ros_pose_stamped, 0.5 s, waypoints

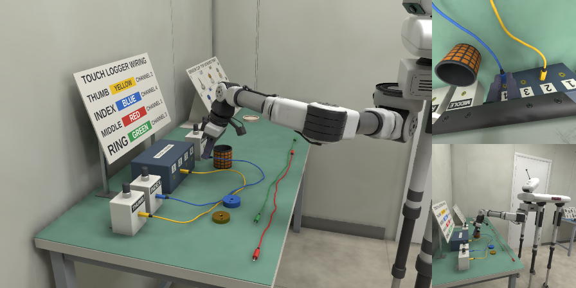R 803 91 72, 33 0 -94, -1 100 0, 12. Base. Camera 398 1232 563, 29 -89 -35, -95 -31 -1
pose: {position: {x: 0.8035, y: 0.0910, z: 0.0719}, orientation: {x: -0.003, y: 0.986, z: 0.001, w: 0.169}}
gripper: {position: 0.0116}
base: {forward: 0.0000, left: 0.0000, turn_left: 0.000}

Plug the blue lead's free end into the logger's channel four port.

pose: {position: {x: 0.8111, y: 0.0906, z: 0.0557}, orientation: {x: -0.002, y: 0.985, z: 0.002, w: 0.171}}
gripper: {position: 0.0000}
base: {forward: -0.0002, left: 0.0000, turn_left: 0.000}
